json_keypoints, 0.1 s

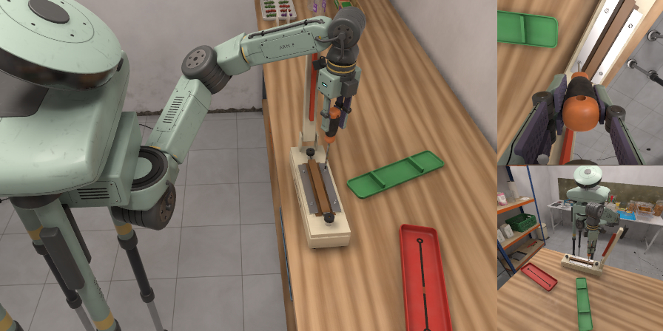R 673 193 236, 0 1 -100, -87 -49 0, 31. Base. Camera 438 -662 889, 2 73 -68, 100 -4 -1
{"arm": {"points": [674.0, 192.6, 356.3, 695.6, 205.9, 236.3, 651.3, 180.8, 236.4]}, "base": [0.0, 0.0, 0.000]}

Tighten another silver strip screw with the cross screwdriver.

{"arm": {"points": [672.6, 193.5, 354.4, 693.2, 193.7, 234.3, 651.4, 193.3, 234.4]}}
